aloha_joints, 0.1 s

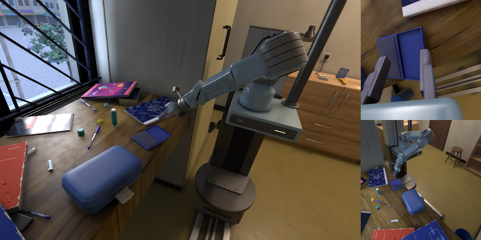R joints -3 66 -56 137 148 39 108, 326 -354 76, 7 -67 -74, -89 29 -35, 45. Torso joints 574. Base. Camera 1010 -90 527, -81 -24 -54, -35 93 11
[-0.051, 1.156, -0.984, 2.398, 2.588, 0.679, 1.879, 0.62, 0.574, 0.000, 0.000, 0.000]

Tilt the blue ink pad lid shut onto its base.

[-0.078, 1.248, -1.005, 2.385, 2.620, 0.698, 1.971, 0.62, 0.574, 0.000, 0.000, 0.000]
